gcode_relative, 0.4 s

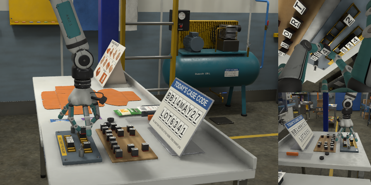R 512 -28 61, 0 0 -100, -93 36 0, 86, tips 0 -19 146, 111 -36 130, 9 13 147, -69 95 129, -111 -36 130. Base. Camera 178 -1453 563, 35 90 -25, 93 -35 2

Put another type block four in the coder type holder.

G91 G1 X-1.3 Y-1.2 Z-17.7 A0.0 B0.0 C0.0 S71.1
